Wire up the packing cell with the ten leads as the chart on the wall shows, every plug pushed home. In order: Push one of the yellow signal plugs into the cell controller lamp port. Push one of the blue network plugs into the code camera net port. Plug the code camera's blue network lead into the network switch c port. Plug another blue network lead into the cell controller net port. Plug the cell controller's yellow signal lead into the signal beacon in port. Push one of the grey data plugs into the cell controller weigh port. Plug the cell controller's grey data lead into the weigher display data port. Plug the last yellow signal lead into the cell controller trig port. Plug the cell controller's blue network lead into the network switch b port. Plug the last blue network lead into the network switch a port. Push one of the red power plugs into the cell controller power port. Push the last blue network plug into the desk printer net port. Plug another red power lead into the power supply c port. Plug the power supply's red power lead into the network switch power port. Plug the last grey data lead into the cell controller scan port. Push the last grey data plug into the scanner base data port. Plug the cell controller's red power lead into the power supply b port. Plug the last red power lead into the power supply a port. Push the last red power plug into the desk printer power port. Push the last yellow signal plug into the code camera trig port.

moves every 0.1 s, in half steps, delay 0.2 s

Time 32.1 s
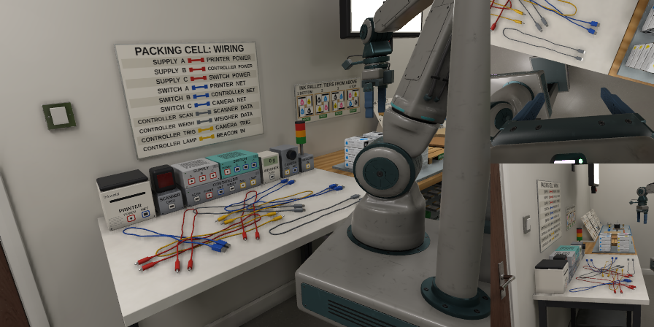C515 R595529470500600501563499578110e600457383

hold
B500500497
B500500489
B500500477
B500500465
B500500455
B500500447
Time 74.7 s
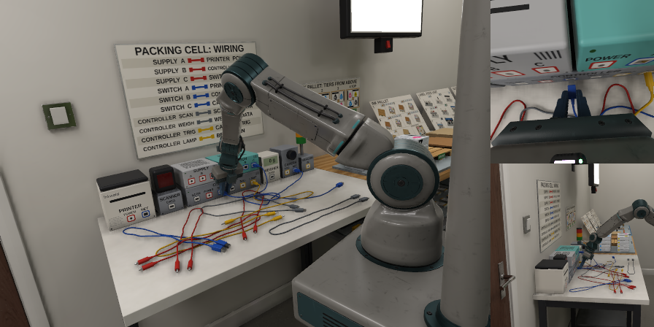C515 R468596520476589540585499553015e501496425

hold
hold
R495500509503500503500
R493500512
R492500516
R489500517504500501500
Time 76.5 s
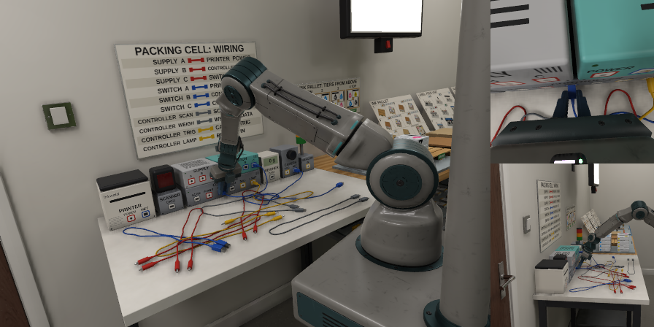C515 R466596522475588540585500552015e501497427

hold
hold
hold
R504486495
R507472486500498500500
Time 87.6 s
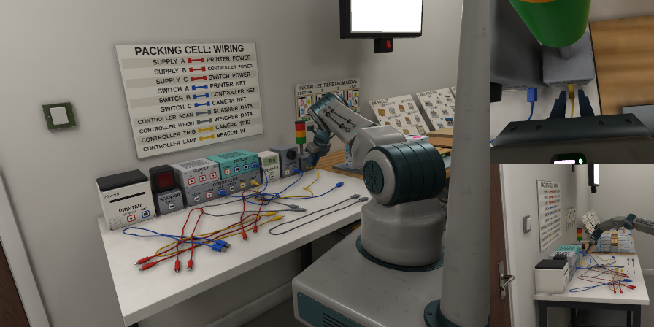C515 R568595583476588541586499552022e561523476

R473480424498556499500
R463488416498566499500
R465490412498572499500e377458428
R467490411498574499500e372482426
R465492412498574499500e372506426
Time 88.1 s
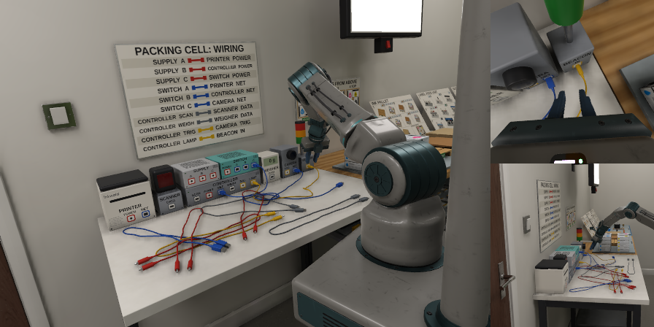C515 R563587566493588548599500515026e541500462

R467494413498572499500e374530427
R467496413498572499500
R465498412499574497500
R465498412499574497500
R464500414499574497500
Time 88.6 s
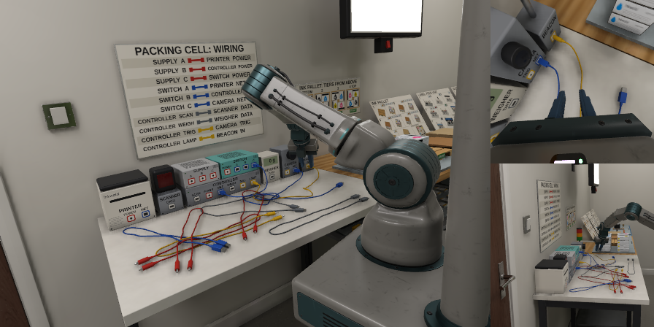C515 R555584542523588542587501451026e509502442

R464504414500574500500e435572450
R465506412498574499500e448566457
R465508412498574499500e460556464
R467510413498574499500e471546470
R465512410498574499500e478538474
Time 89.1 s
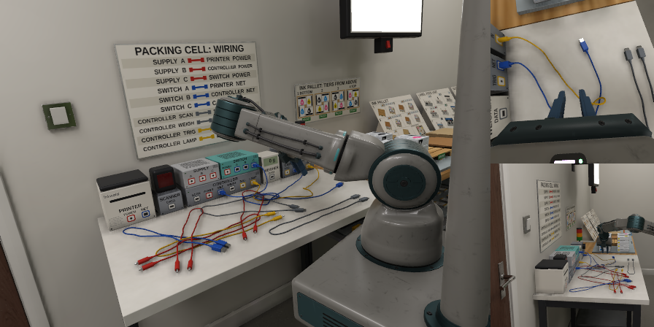C515 R545585518543588518537501407026e490518426

R465512412498572499500e481530476
R464514414498572499500e485522477
R468520420498568499500e489524485
R471526429498558499500
R482528452498540499500
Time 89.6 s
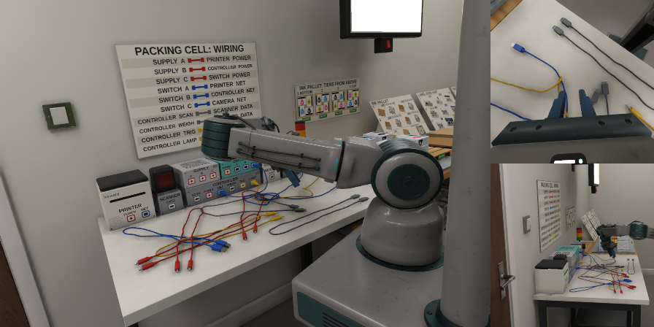C515 R536588495545588488471501404026e483527419

R489528477497520501500
R496518492497508501500
R499506497
hold
hold
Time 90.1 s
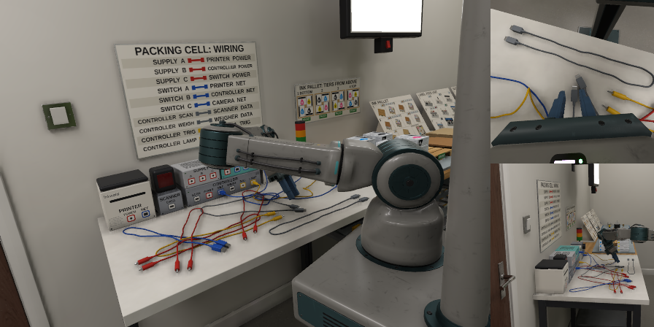C515 R532594484539588473443500418026e482531417

R498508499500506500500
R496516499500512500500
R496530499500516500500
R496540499502516501500
R497536501502510501500e500524506
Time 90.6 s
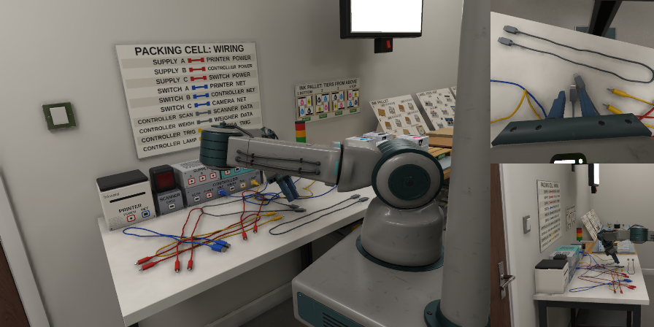C515 R531596484537588471438500421026e482532418

R497522501
R500510500
R500506500500500500500
hold
R500506500500500500474
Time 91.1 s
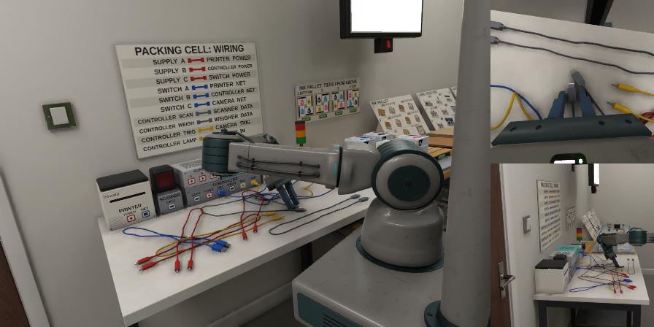C515 R531602484535589470433501425026e482536420

hold
hold
hold
hold
hold
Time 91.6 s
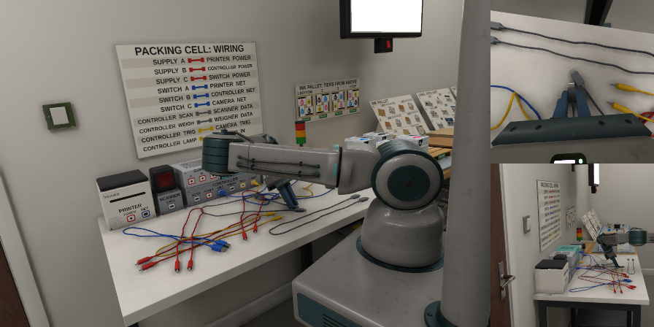C515 R531602483535588469433501426015e482536420

hold
hold
hold
R502492501
R501474503502498501500
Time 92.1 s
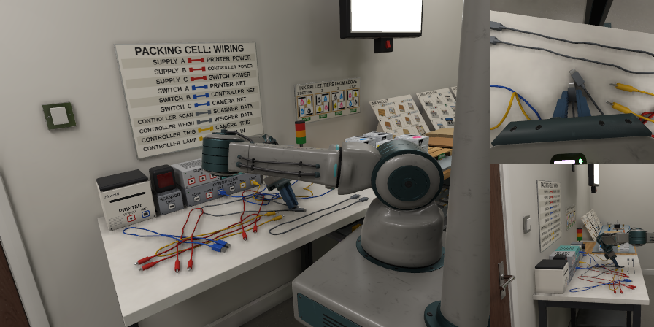C515 R531602483535588469433501426015e482536420

R497442503500492500500
R490422505500482500500e498462482
R478426513500464500500
R470440518501446498500
R463458525499432497500
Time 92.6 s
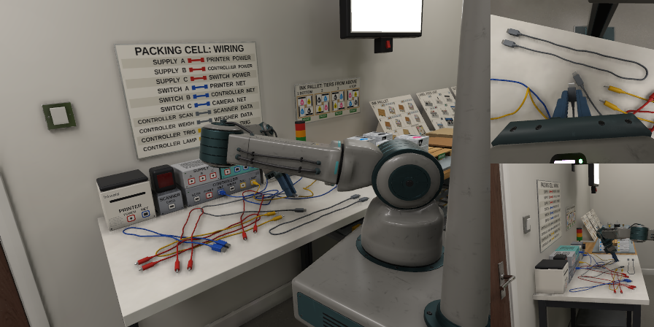C515 R530590485538589473441501419015e482530417

R460472528498424499500e490478447
R458480531500422500500e491482450
R458484531502424501500
R459488529500424500500
R459492529500422500500
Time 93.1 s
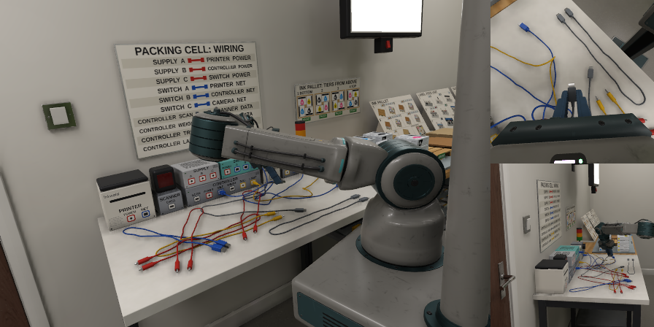C515 R519580492547588502503501400015e480523405

R459496529502422501500
R459500529502422501500e510458467
R459502529501422498500
R456506531501422498500
R459512529500422500500
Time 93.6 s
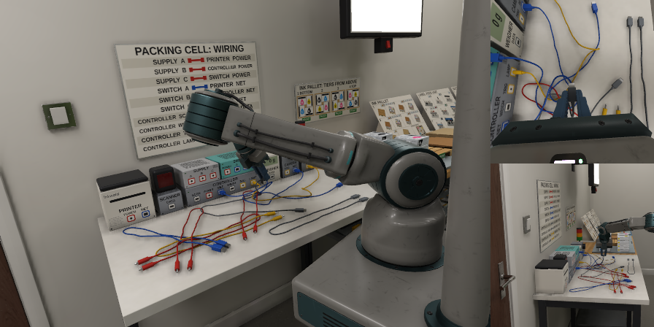C515 R508579500535588533568500427015e482513395

R459516529499422502500
R459520529499424502500e557420547
R459522529502424501500e570422565
R459526529502422501500e585426585
R458528531500422500500
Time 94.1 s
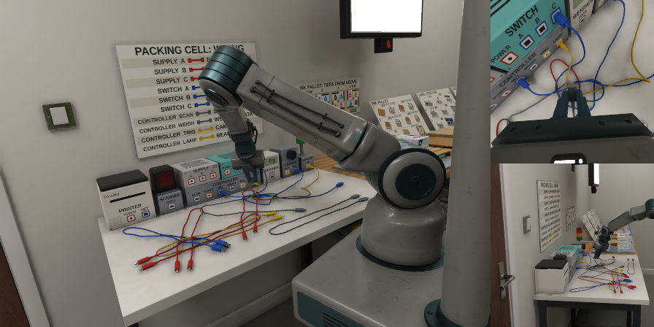C515 R496584508505588548599500490015e492494400

R455536539499430502500
R453544544499442502500
R459542547499464502500
R467538541499484502500
R477524532
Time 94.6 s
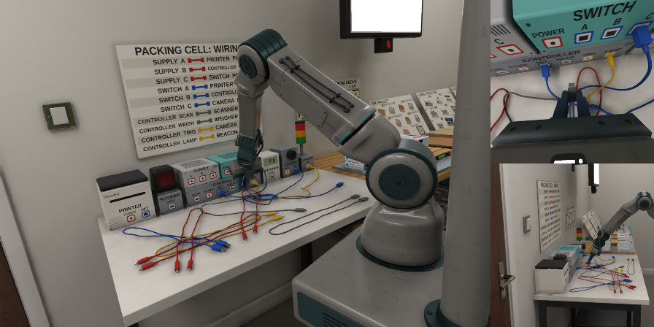C515 R485593518477588543587499549015e511484425

R485508522
R493500512500500500500
R498500506
hold
hold
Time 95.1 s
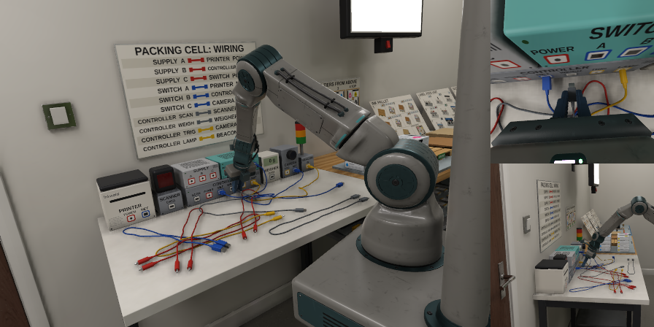C515 R480597524475588541585499552015e510491432

hold
R496500511
R490500522
R488502526
R490500520
R494500511
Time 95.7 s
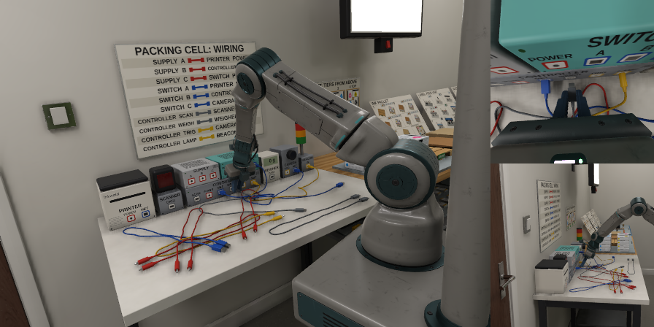C515 R479597526475588541585499552015e509493434

hold
R495498507
hold
hold
hold
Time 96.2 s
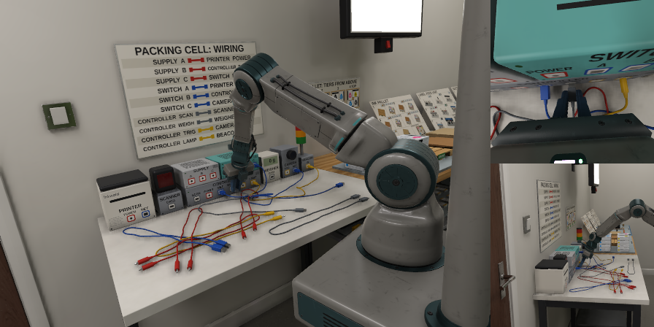C515 R478597528476588541585499552015e508495434

hold
R501500498
R506500489
R511500481e507484492
R512498479e504484489
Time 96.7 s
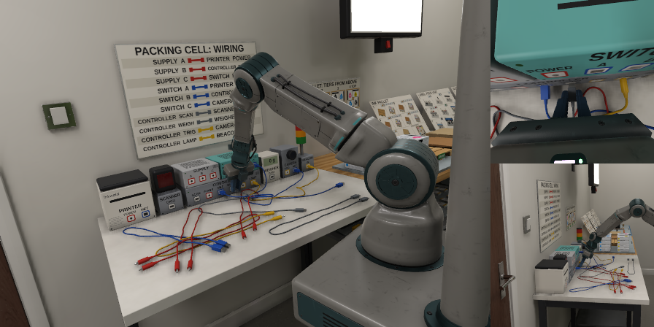C515 R479597528476588541585499552015e508495434

R506500485
hold
hold
hold
hold
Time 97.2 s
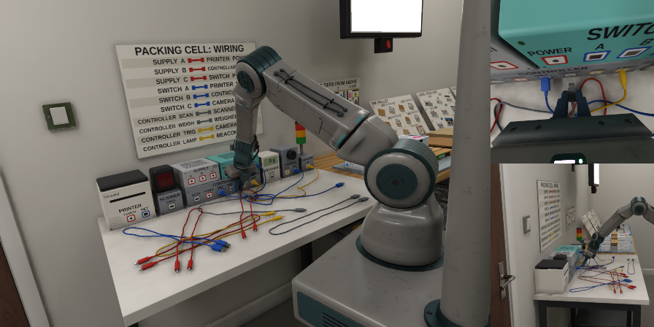C515 R480597525475588541585499552015e510491433

hold
R494498511
R488498521
R485500524498498499500
R489500519
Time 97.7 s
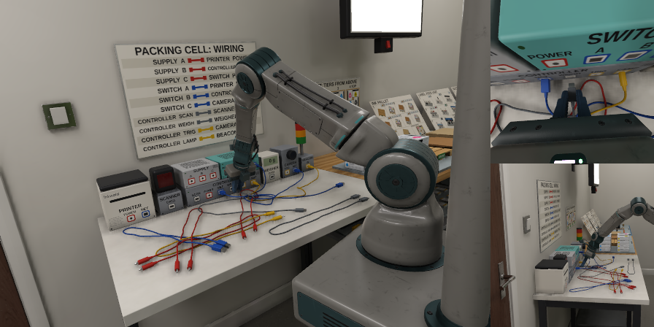C515 R480597526475588541585499552015e509492433

R494498511
R497500507
hold
hold
hold
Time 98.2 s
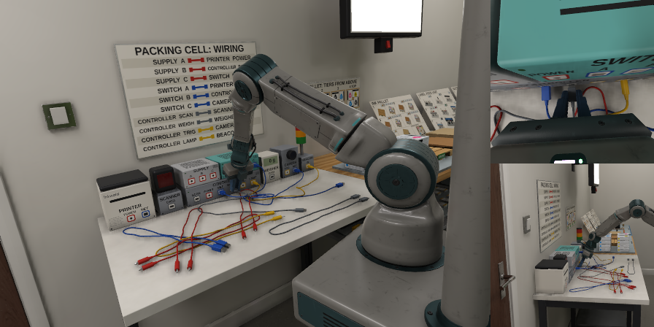C515 R478597529475588540585500553015e507496434

R493500512504502501500
R489502519506502502500
R491502518
R492502514
hold
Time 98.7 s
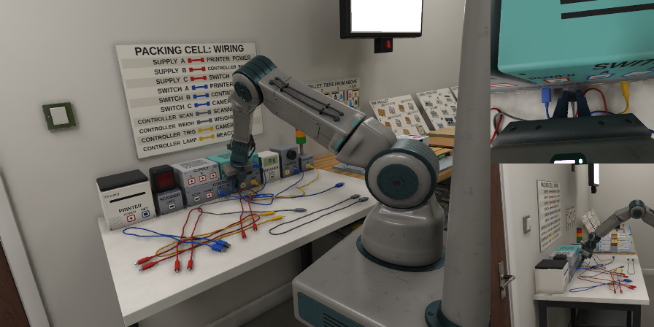C515 R477597530476588541585499552015e507497435

hold
hold
R499500504502500501500
R503500499500500500500
R503500497
hold
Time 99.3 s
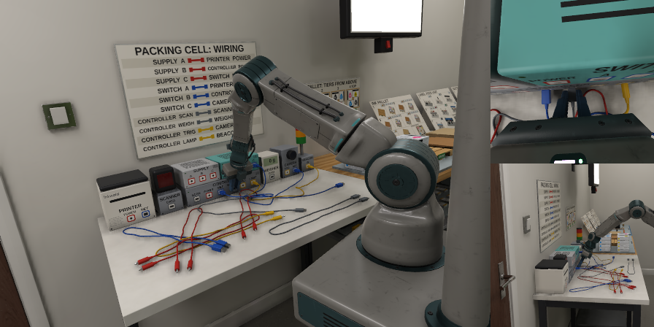C515 R477597530475588541585499553015e507496435

R501500496
hold
hold
R501500496498500499511
hold
hold
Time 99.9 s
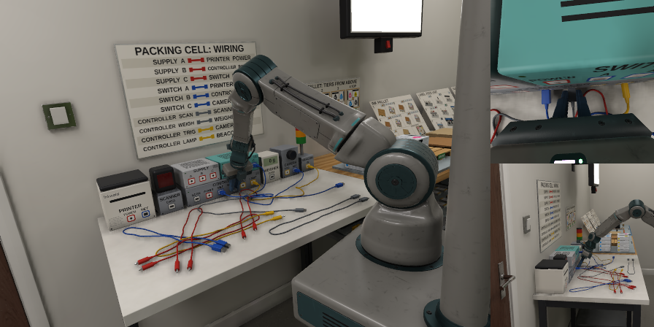C515 R477597530475588541585499553015e507496435

hold
hold
R502500501
hold
hold
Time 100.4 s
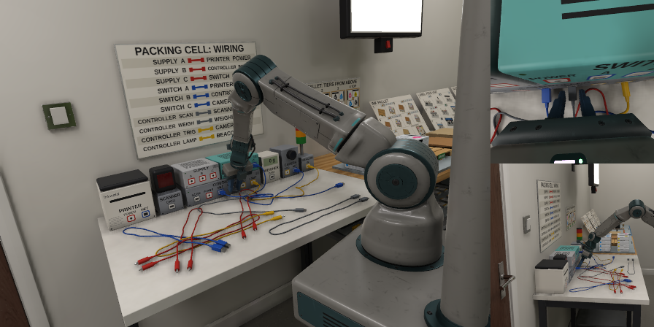C515 R477597529475588541585499553026e507496435

hold
R504486495
R509472486500502500500
R521456474500512500500
R529452462500524500500
R544464452500544500500e469476422
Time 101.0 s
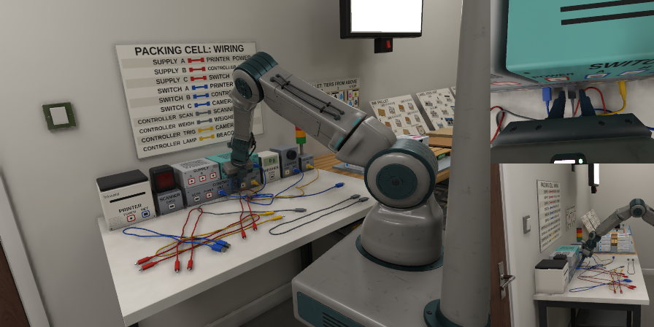C515 R478594528476588541585499552026e508494433

R554480448500562500500e445502409
R559488445500572500500
R560488443500576500500
R563490445501578498500
R563492445499580497500e433574423
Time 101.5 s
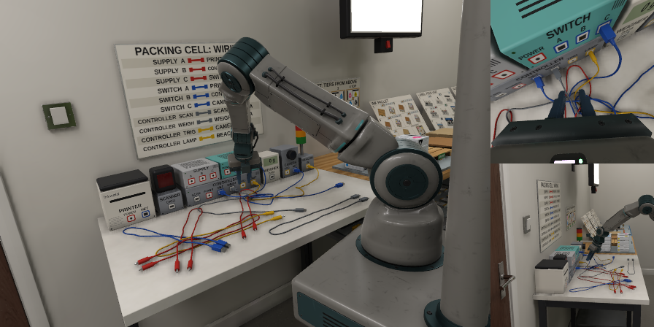C515 R490586516494588547599501511026e499490413

R563496445499580497500e442578438
R562498444501578498500e455574455
R564502443501578498500e464568470
R564506443500578500500e471562485
R564508443498578499500e478556500
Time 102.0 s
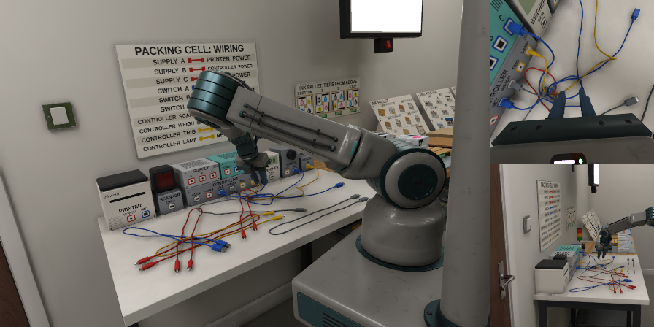C515 R507584501527588539582501443026e484506394

R564510443498578499500
R563514445498578499500
R562516444498578499500
R558522447499572497500e494534528
R551526455501562498500e497532531
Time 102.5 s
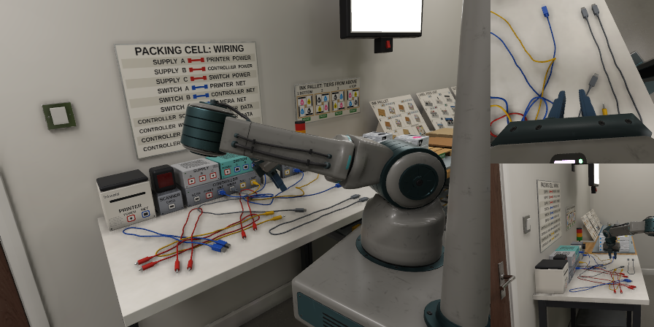C515 R524586486545588512524501403026e479519394

R533530470500542500500e497528525
R517528483497522501500
R507518494498508499500
R501506498
hold
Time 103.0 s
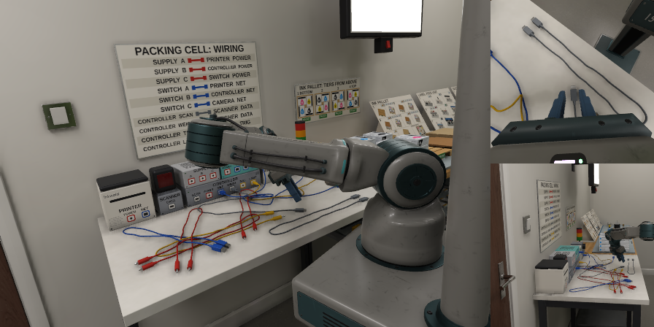C515 R535593476546588490477500403026e478526401

hold
R499508502499498502500
R499520502
R497532501502498501500
R498538499502498501500
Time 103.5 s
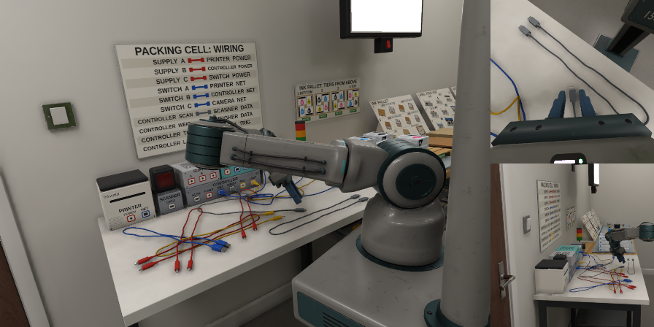C515 R535595476546588489477500403026e478526401

R498532499
R500522500
hold
R500504500
R500504500500500500474
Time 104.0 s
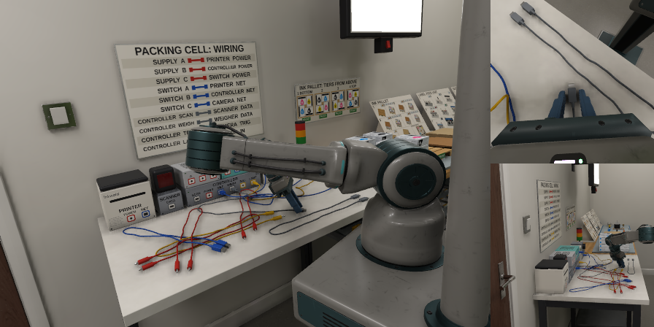C515 R534602476546588490478501403026e478530401

hold
hold
hold
hold
hold
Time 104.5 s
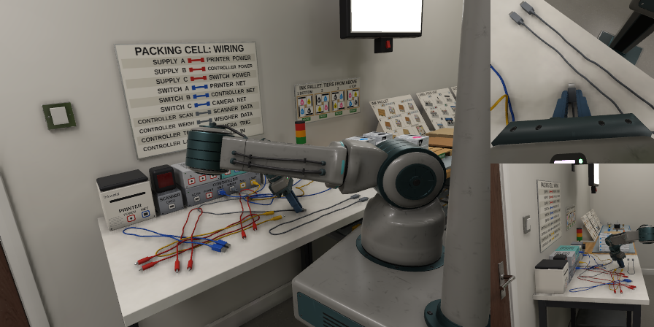C515 R534602475546588490478500403015e478530401

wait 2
R501490503
R500468504500498500500e501490496
R499434508500492500500e504470489
R498412516500482500500e509454488
R499412538500460500500
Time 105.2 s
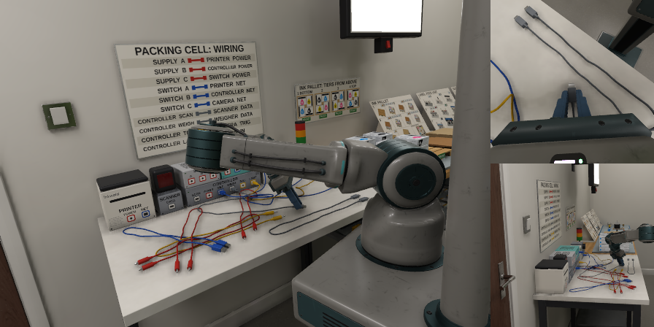C515 R534598476546588491479500402015e478529401

R498426557500440500500
R496446569500430500500
R495462575500424500500
R496476578501420498500e526442510
R494484579503420499500e533438519
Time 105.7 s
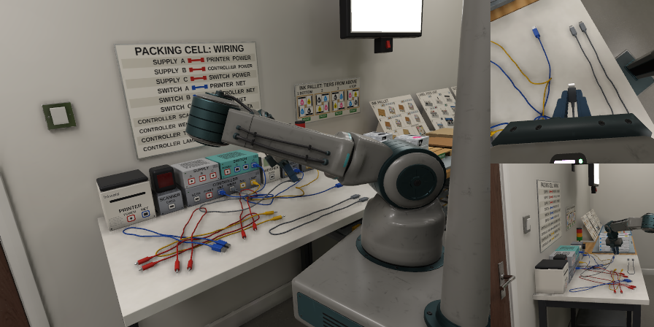C515 R533578489545589512526500403015e482514399

R495492577502420501500e548424531
R496498578502420501500e566412546
R498508578499420502500e583410563
R496516578499420502500e602414581
R496522580501420503500e617426591
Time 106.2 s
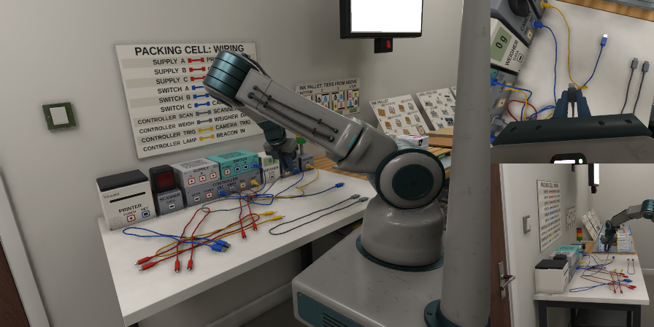C515 R532576510525588539585499447015e493495406

R495526577502420501500e627444601
R495534575502422501500e625468605
R493538574501424503500e615496603
R489546575501432503500e591526600
R485556575499442502500
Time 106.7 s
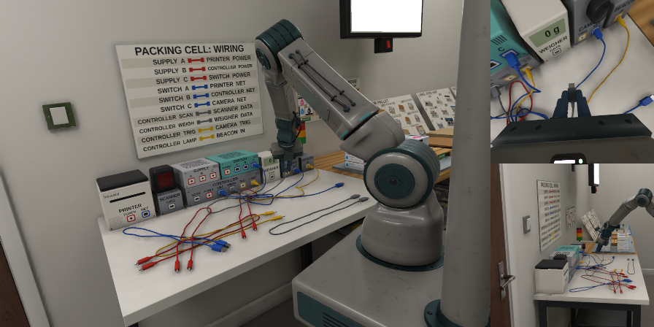C515 R531583531494588546599498517015e522479431

R477558568499460502500
R473552554499480502500
R477532538
R484514526
R493502514
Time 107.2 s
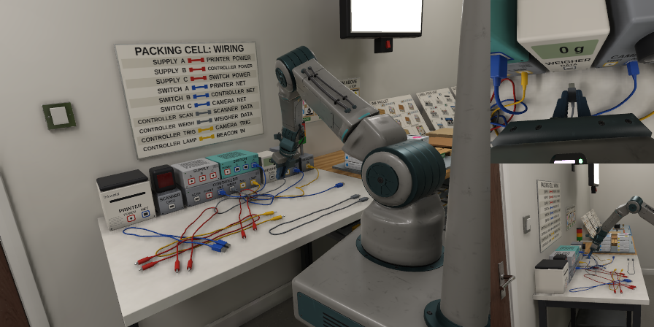C515 R526596548477589540585499552015e535491453

hold
hold
hold
R493502512
R485502522
R483502523500498500500
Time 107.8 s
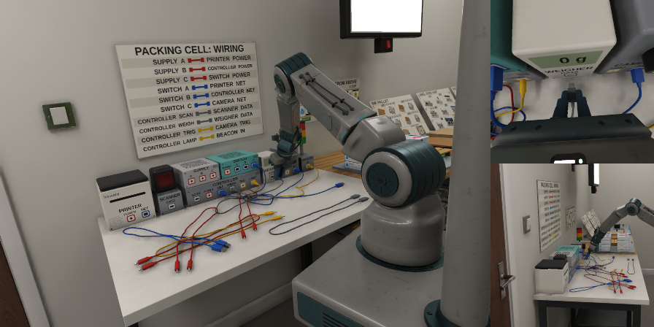C515 R524597551476589540585499552015e534495455

R487500518
R493498512
hold
hold
R491500512504500501500
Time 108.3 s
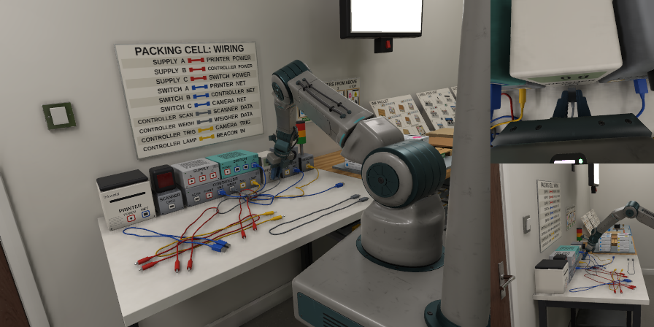C515 R521597555476589539585499553015e532500457

R489502519506500502500
R489502517
hold
hold
R499502504502500501500
